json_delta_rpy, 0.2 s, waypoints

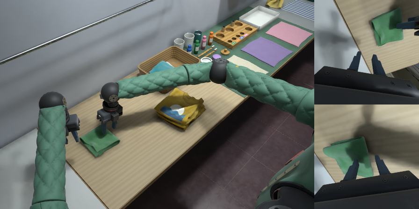R 859 195 43, 0 20 -98, 0 -98 -20, 49. L 840 386 152, -5 -8 -100, -57 -82 9, 33. Base. Camera 144 620 1027, 48 -51 -71, -71 -70 2

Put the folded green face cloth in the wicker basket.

{"right": {"position": {"x": -0.2, "y": -1.7, "z": 0.1}}, "left": {"position": {"x": 0.0, "y": -0.1, "z": 0.0}}, "base": {"forward": 0.1, "left": -0.1, "turn_left": 0.0}}
